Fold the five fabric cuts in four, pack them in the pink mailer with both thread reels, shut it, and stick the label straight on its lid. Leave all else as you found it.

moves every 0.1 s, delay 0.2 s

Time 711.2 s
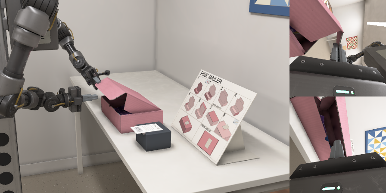C517 R447622659588503548503400502000e373598567 L446615692537500407457412483002e381563780

L504505501506500485500
L504504502506500486500
L503504501505500487500
L503503501504500489500
L503503501504500490500
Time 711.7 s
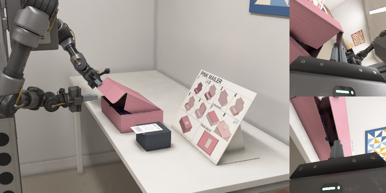C517 R447622659588503548503400502000e373598567 L448617693537500407436427475002e384564779

L503502501503500491500
L502501501503500492500
L502501500502500494500
L501501500502500495500
L501501500
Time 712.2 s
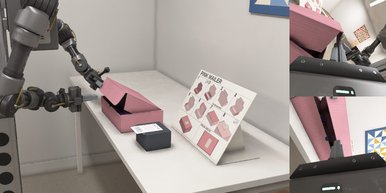C517 R447622659588503548503400502000e373598567 L450619694537500407426439471002e385565778

L501500500501500497500
hold
hold
hold
hold
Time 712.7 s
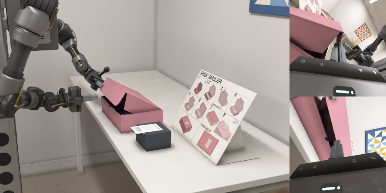C517 R447622659588503548503400502000e373598567 L450619694537500407424443470002e386565778

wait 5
L500500500
hold
L500500500501500498500
L500501500
L500501500501500498500
L500501500501500498500
L500501500501500497500
L500501500501500497500e504499500
L500501500501500497500
